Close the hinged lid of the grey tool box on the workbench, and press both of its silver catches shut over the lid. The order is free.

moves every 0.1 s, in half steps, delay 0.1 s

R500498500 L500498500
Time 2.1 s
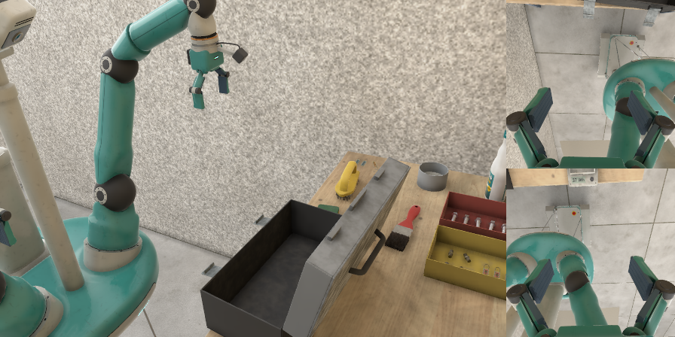C531 R396602362500600500451500413096e338580384 L468602503500600500450500413096e409581521

L508500490497496499500
L521502478493488500497
L535504462489480502500
R500498500 L547506450485474502495
L550508444484472500500
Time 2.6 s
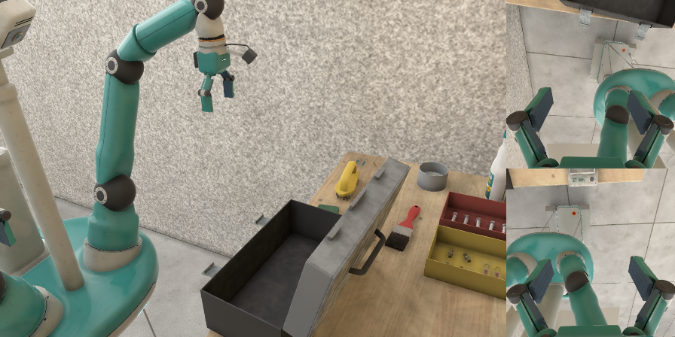C531 R396602362500600500451500413096e338580384 L475603495500600492463493407090e416581517

L552508443483472499500
L550506444481472500500
L551506446482470501496
L553508445484470500500
L552508443483472499500
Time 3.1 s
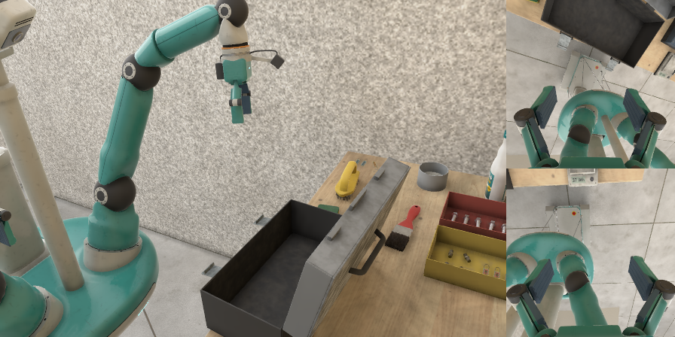C531 R396602362500600500451500413096e338580384 L490606480503597477490477403087e427583510

L552508443481472500500
L550508444481470500496
L551508446483470499500
L553508445483472499500
L552508443484472500500
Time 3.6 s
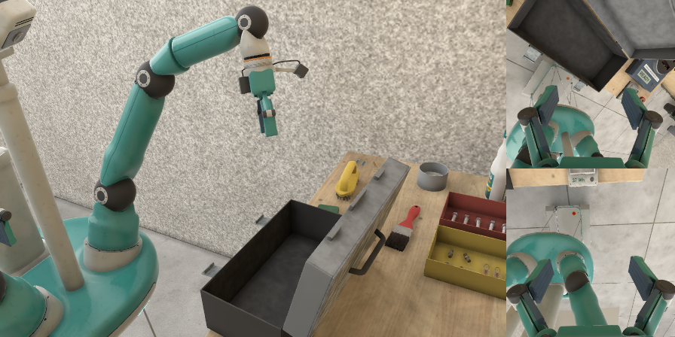C531 R396602362500600500451500413096e338580384 L504609464512592463517462409083e436587504

L552508443482472501497
L551510446481472500500
L552510447483470499500
L551510446483470499500
L551512446483472499500
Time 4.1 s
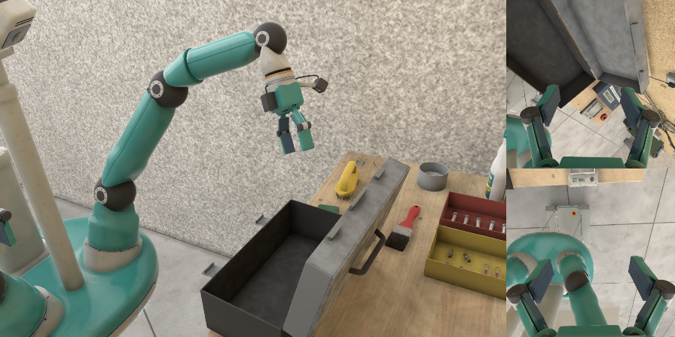C531 R396602362500600500451500413096e338580384 L519612448522586454541449425080e444592497

L551512446483472499500
L551514446481470500500
L551516446482470501500
L549518447484472500500
L540520455486476499500
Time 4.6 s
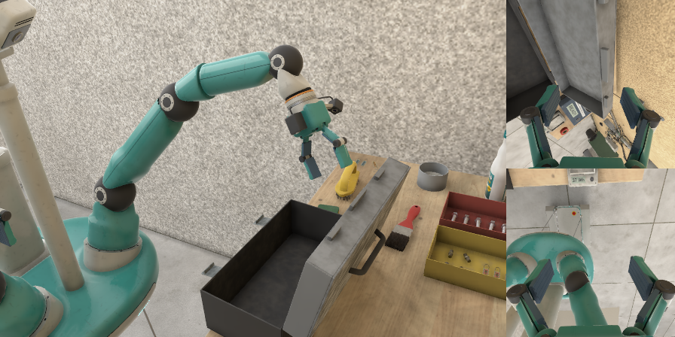C531 R396602362500600500451500413096e338580384 L533617433535578449559439448080e451597489

L530518468487480498500
L516510483492488498500
L503504493
hold
hold
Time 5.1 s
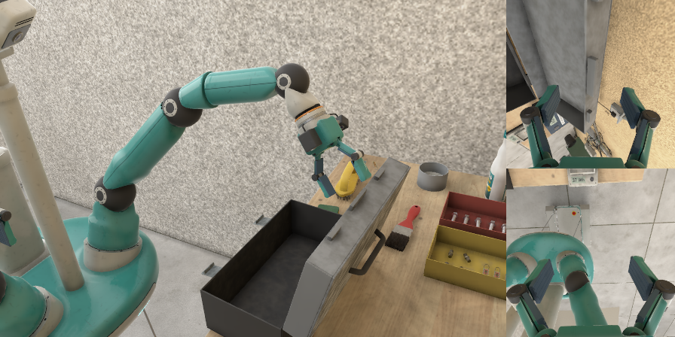C531 R396602362500600500451500413096e338580384 L538621428541575448564436458080e452598488

hold
hold
L499496503
L499494503
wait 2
L501500497
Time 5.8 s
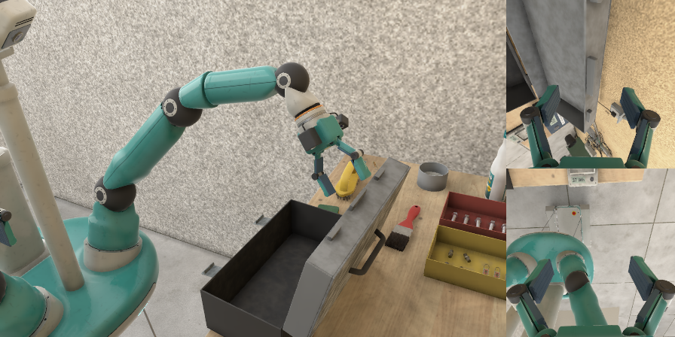C531 R396602362500600500451500413096e338580384 L538620428541575448564436457080e452598488

L511518491
L523540484
L535554477
L538556474
L529552482
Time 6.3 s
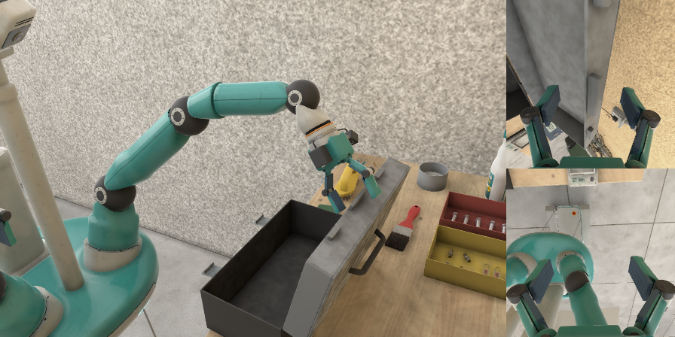C531 R396602362500600500451500413096e338580384 L545632423540575448564436457080e457605483

L515540491
L491520505
L472498519500500500494
L454478532
L442468540498502501484
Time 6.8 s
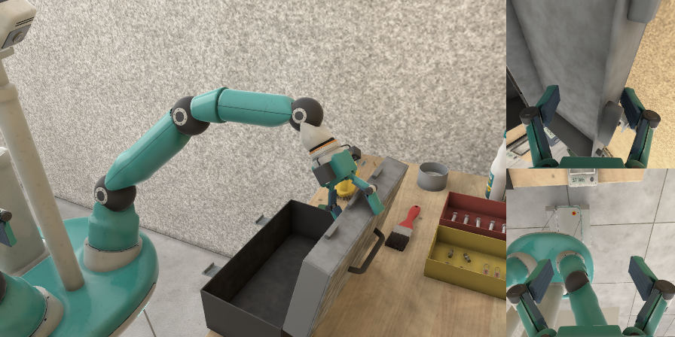C531 R396602362500600500451500413096e338580384 L542635425541574447563435458077e454600488

L430472547494504501500
L423482551492506502494
L420492553491508501500
L418498554490510499500
L418502554487510498500
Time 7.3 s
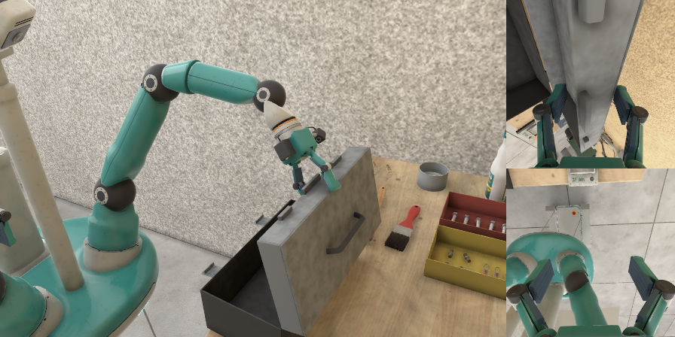C531 R396602362500600500451500413096e339580384 L522630439540568438559430461063e434586507

L422504552485510495500
L423514551484510493500
L427530549485510490500
L429548545484510489500
L433562543484512489500
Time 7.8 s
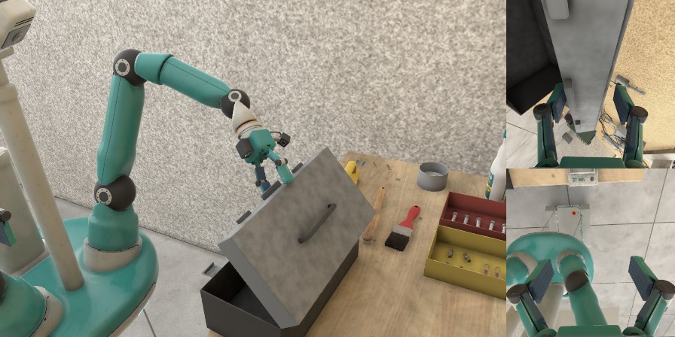C531 R396602362500600500451500413096e339580384 L501637453539554425550420467063e415581519

L441570538484512489500
L450570533487512489500
L458568528488510488500
L467564522489508490500
L474558516490508492500
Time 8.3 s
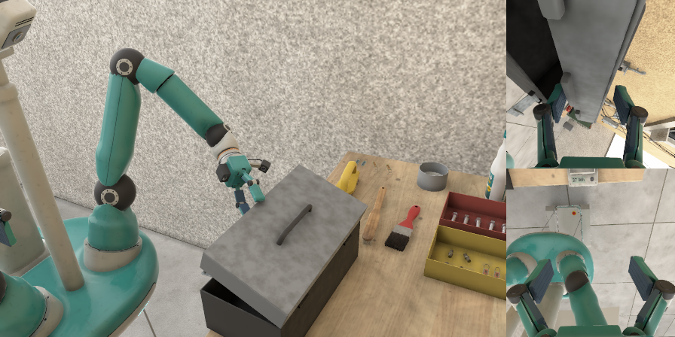C531 R396602362500600500451500413096e338580384 L488657462536539415538411475063e417583521

L481550511493506492500
L486544508496504493500
L491538505496502493500
L495532503497500495500
L495526503
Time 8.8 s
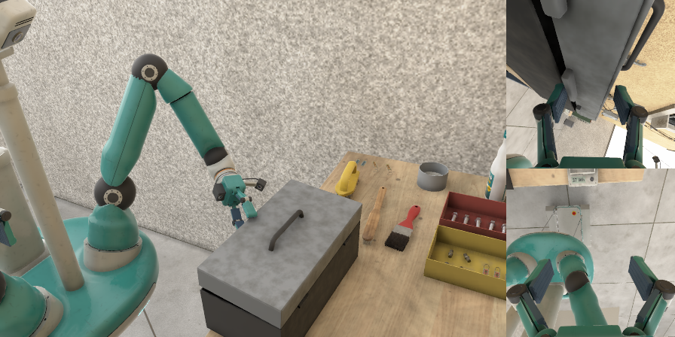C531 R396602362500600500451500413096e338580384 L485669464536532412531407479063e429588524

L483512515
L469500530500498500494
L462506553502494499500
L465520573503492498488
L480532582503492498500
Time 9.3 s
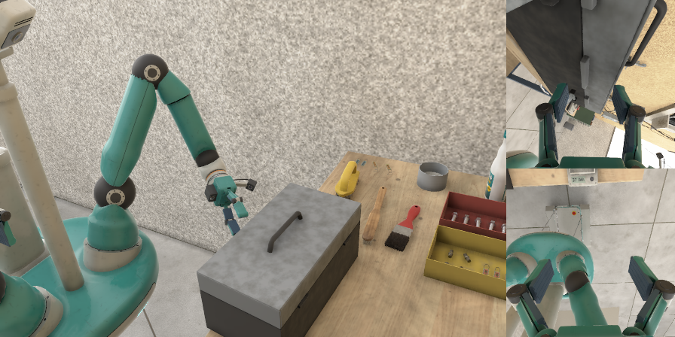C531 R396602362500600500451500413096e338580384 L477673475540532414531407479050e426588527

L499540583503490498495
L518544580503490498500
L532540576504490500500
L536528560
L532514537502498499500
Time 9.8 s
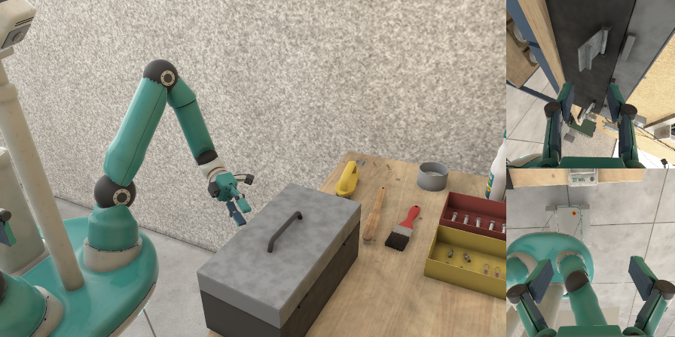C531 R396602362500600500451500413096e338580384 L482684495547534419532407480045e432596536

L519504516
L506500506
hold
hold
L519496486
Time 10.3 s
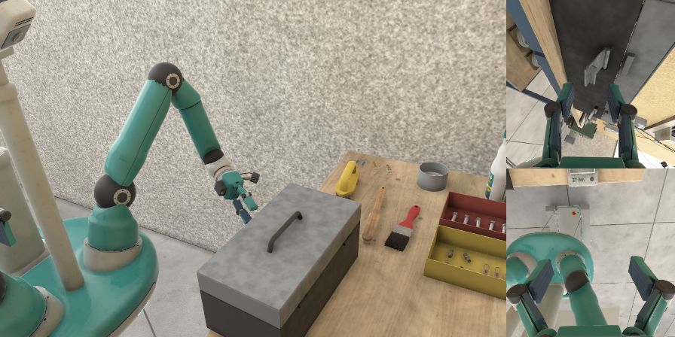C531 R396602362500600500451500413096e338580384 L484685498548534419531407479045e433597537

L538492474
L528474481
L509454495
L503440498
L508438493501498502500
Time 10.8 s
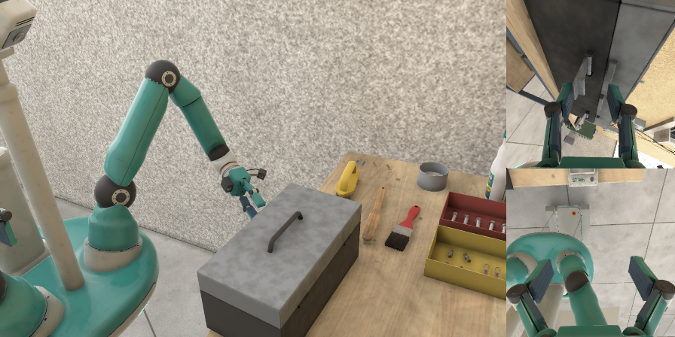C531 R396602362500600500451500413096e338580384 L490676494548534419531407479045e430592532

L519446486505500509500
L528458481509500515500
L528472481515500524500
L525484483518500526500
L521492488519500528500
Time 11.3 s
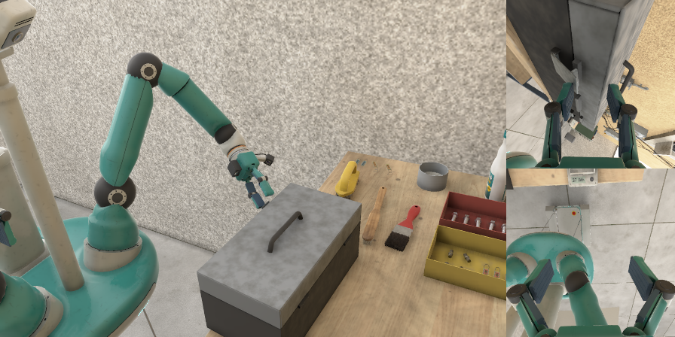C531 R396602362500600500451500413096e338580384 L497667489541551424546417469045e423586525

L514496492517500527500
L510500497512498521500
L505506497508498514500
L503506498
L502508499500500500488
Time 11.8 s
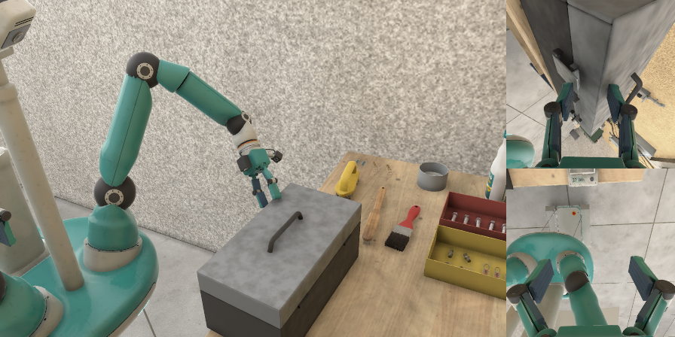C531 R396602362500600500451500413096e338580384 L499667488532564430559429461046e424586524

L503510498498500497500
L505514497497500495500
L507516496497500495500
L507516496498500497500
hold
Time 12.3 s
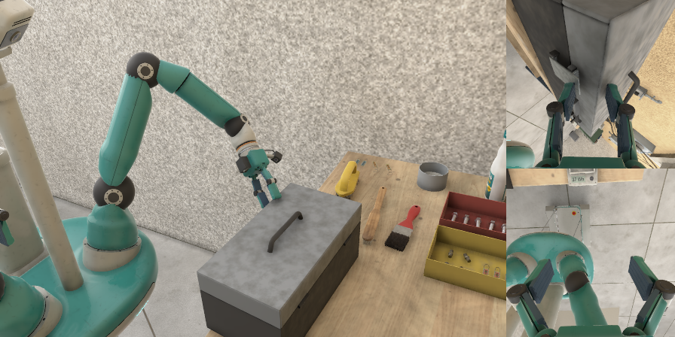C531 R395602362500600500451500413096e338580384 L499667488535560428554424463041e424586524

hold
L497504502499500503508
L485492507499502503500
L468494505494508501500
L450494502486516499505
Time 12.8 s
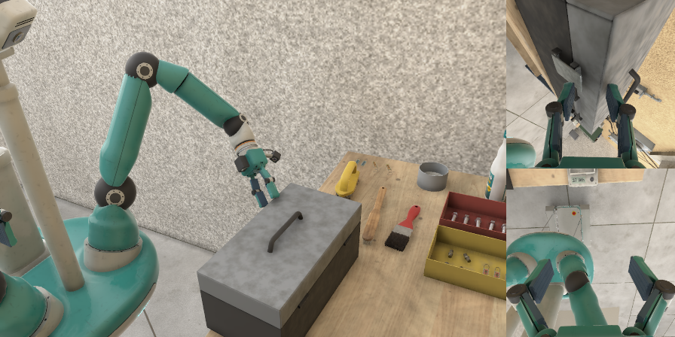C531 R397602362500600500451500413096e339580384 L496666489533559426554424464049e422586524

L437504496478520499500
L431514486476524498500
L429520475476526498500
L425524466475528497500
L424530452476528496500
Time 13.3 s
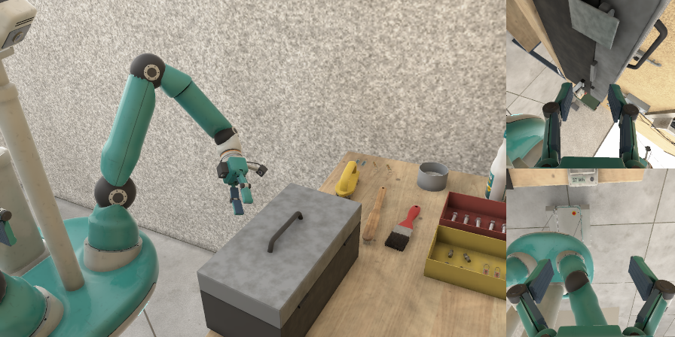C531 R396602362500600500451500413096e338580384 L477671484515540409544415470048e427589528

L426536444478526495500
L432538434481524495497
L437536426482524494500
L442534420485522495500
L451532420488516496500
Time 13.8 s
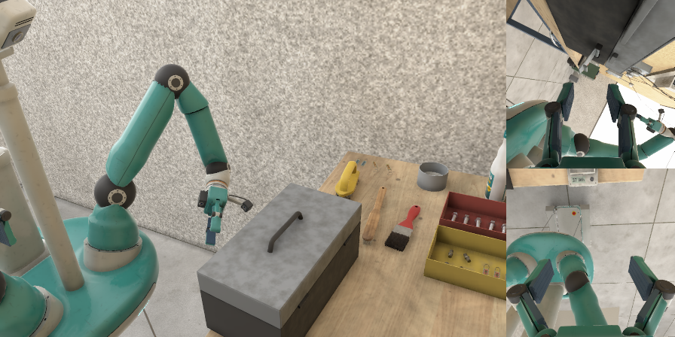C531 R396602362500600500451500413096e338580384 L459681464495522403534409478045e442599530

L464524426493510497500
L482514436499506498500
L509504450501500497500
L534494463502494499500
L529474482503492498500
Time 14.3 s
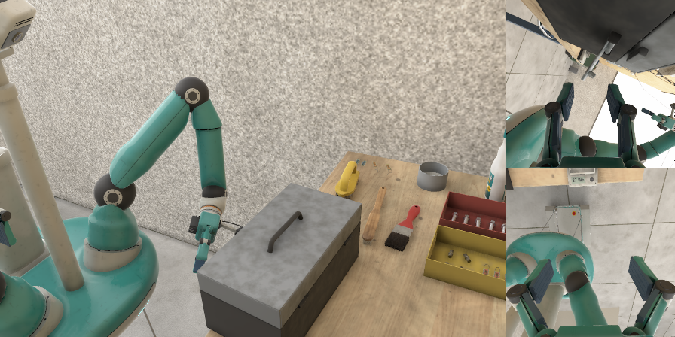C531 R396602362500600500451500413096e338580384 L457685448492519402531407479045e452604523

L511452495503492498500
L504440500503490498500
L509438495503486498500
L521446488511482503500
L527458483518480510500
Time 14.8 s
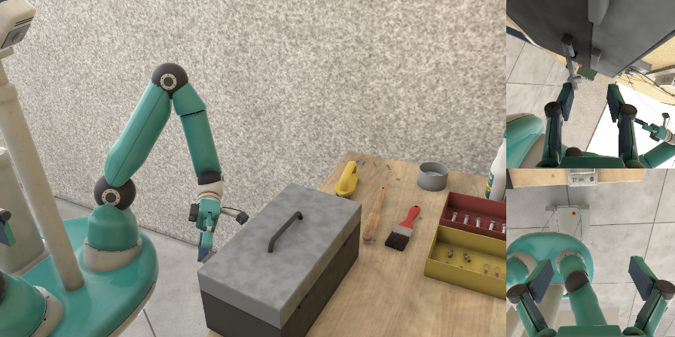C531 R396602362500600500451500413096e338580384 L461671446504526403533409477045e435590520

L526472482523482519500
L525484483524488525500
L522490487523492526500
L518494491520494525500
L509500495516496518500
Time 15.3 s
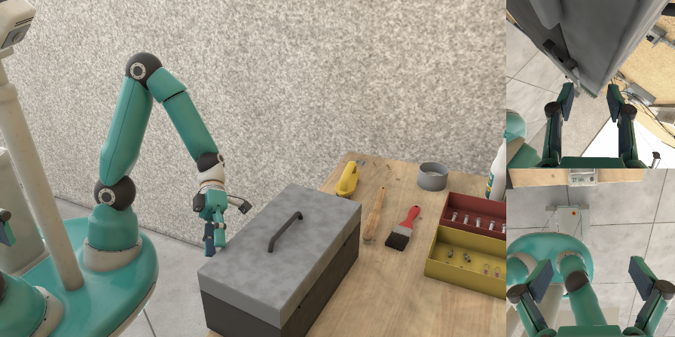C531 R396602362500600500451500413096e338580384 L468667442506547412554425463045e425584518

L503506498510498513500
L503506498
L505508497500500500488
L505510497498500497500
L507514496497498495500
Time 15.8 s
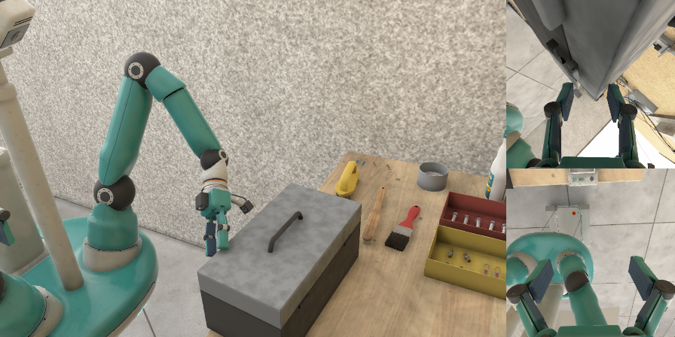C531 R396602362500600500451500413096e338580384 L468667441504549413557427462045e425584517

L507516496498498497500
L509516495498498497500
L507518496
hold
hold
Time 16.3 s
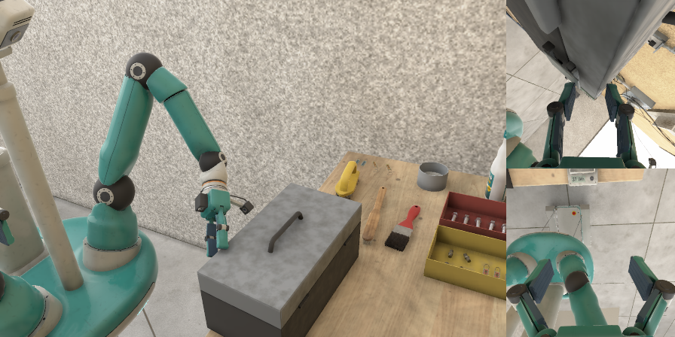C531 R395602362500600500451500413096e338580384 L468667441506546411554424464040e426585517

L498504501504500502510
L491488508504500502521
L488464519504500502500
L487436529502500503540
L494418532505500509500
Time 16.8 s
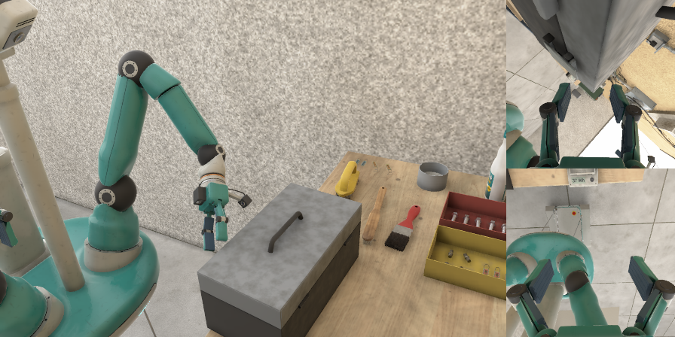C531 R396602362500600500451500413096e339580384 L466659445505548413556426463066e416582520

L504412533511500514530
L509420527513500518500
L510438517510500517500
L507466508506500510500
hold
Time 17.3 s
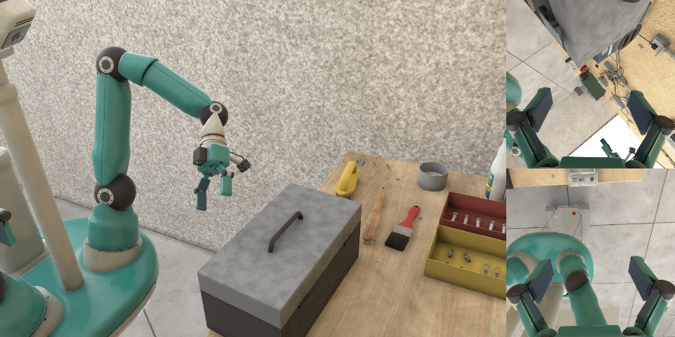C531 R396602362500600500451500413096e338580384 L468642451499557418564437456096e406580522

L500498500
L497498499498500501500
hold
L500498500
hold
hold
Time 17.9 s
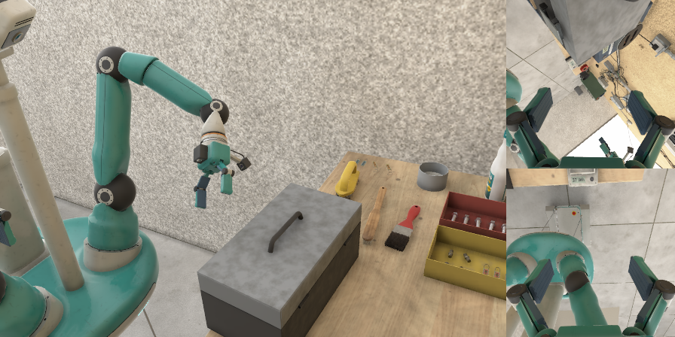C531 R396602362500600500451500413096e338580384 L468641451499556417565438456096e406580522

hold
hold
hold
hold
hold
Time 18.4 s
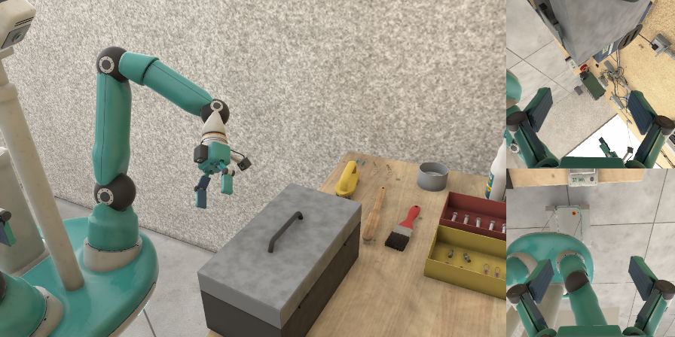C531 R396602362500600500451500413096e338580384 L468642451499556417565438456096e406580522

hold
hold
hold
hold
hold
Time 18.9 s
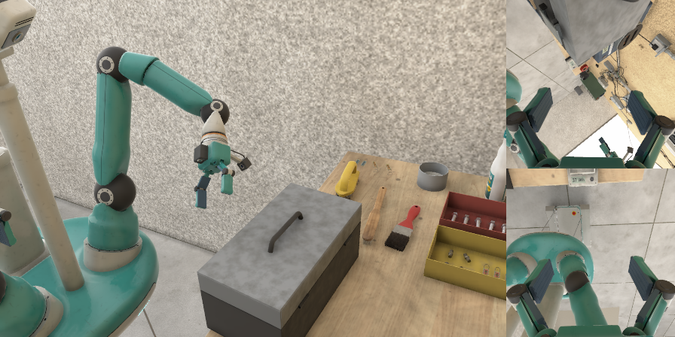C531 R396602362500600500451500413096e338580384 L468642451499556417565438456096e406580522

done
